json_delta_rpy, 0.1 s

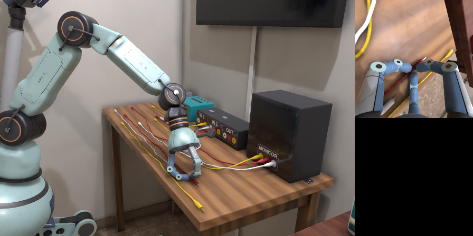R 415 -403 7, 0 -55 -83, -87 -42 28, 12, tips 0 -14 132, 12 7 132, -12 7 132. Base. Camera 45 -1046 436, 42 85 -31, 90 -44 1

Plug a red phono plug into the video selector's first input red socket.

{"arm": {"position": {"x": -0.2, "y": 0.2, "z": -0.4}, "grip": 0.04, "thumb": {"thumb_x": 0.0, "thumb_y": 0.9, "thumb_z": 0.0}}}
